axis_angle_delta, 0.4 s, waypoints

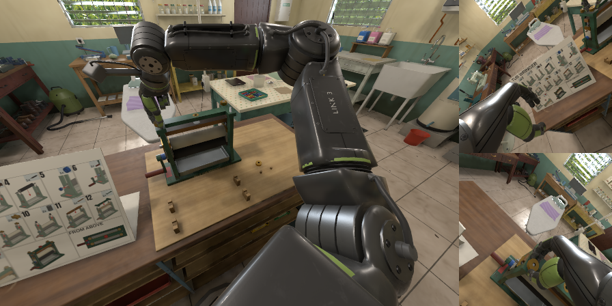R 542 -159 283, 0 1 -100, 100 -7 0, 19, tips 15 32 123, 24 67 125, 6 66 126, -10 43 56, -22 42 51. L 352 331 340, 0 0 -100, -97 26 0, 40, tips 14 -20 124, 24 -74 126, 7 -75 125, -10 -40 66, -22 -40 59. Base. Head -41 42. Camera 86 -54 527, 56 -49 -67, -65 -76 0

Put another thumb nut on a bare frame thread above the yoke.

right position: 0.2 0.2 -0.1; rotation: -0.01 0.01 -1.00 53.8; gripper: 0.4; thumb: 0.3 1.6 -0.5; index: -0.1 -0.9 -0.3; middle: -0.1 -0.7 -0.3; ring: -0.1 0.0 0.0; little: 0.0 0.0 0.0
left position: 0.0 0.1 0.0; rotation: -0.81 0.57 0.17 0.1; gripper: 4.0; thumb: 0.0 0.0 0.0; index: 0.0 0.0 0.0; middle: 0.0 0.0 0.0; ring: 0.0 0.0 0.0; little: 0.0 0.0 -0.1
base: 0.0 0.0 0.0
